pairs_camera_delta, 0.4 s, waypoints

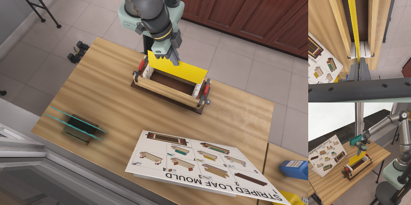R 81 -151 562, 43 48 77, 40 -86 31, 2. Base. Camera 701, 1 -33 -94

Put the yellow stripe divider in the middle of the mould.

position x=-1 y=+3 z=+9 grip=-2 | base forward=+0 left=+0 turn_left=+0.0
